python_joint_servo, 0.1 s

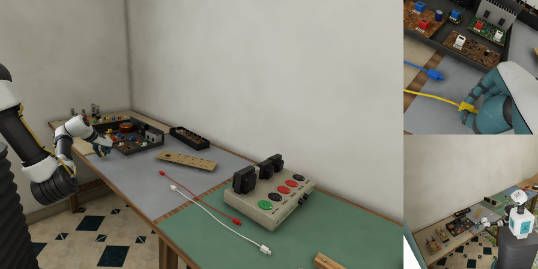R joints -8 23 119 -8 -80 75, 403 -377 25, 23 13 -96, 50 -87 0, 1, tips 15 36 124, 16 57 125, 7 45 62, -10 43 56, -22 42 51. Torso joints 322. Base. Camera -662 -563 522, 90 -26 -35, -26 -96 5
arm.servo_j([-0.140, 0.397, 2.069, -0.132, -1.391, 1.305])
arm.gripper.move(0.001)
arm.move_thumb(0.015, 0.036, 0.124)
arm.move_index(0.016, 0.057, 0.125)
arm.move_middle(0.007, 0.045, 0.062)
arm.move_ring(-0.010, 0.043, 0.056)
arm.move_little(-0.022, 0.042, 0.051)
torso.move(0.322)
base.move(0.000, 0.000, 0.000)

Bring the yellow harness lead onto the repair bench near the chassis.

arm.servo_j([-0.144, 0.382, 2.044, -0.147, -1.361, 1.304])
arm.gripper.move(0.000)
arm.move_thumb(0.016, 0.048, 0.119)
arm.move_index(0.018, 0.045, 0.121)
arm.move_middle(0.006, 0.044, 0.063)
arm.move_little(-0.021, 0.041, 0.051)
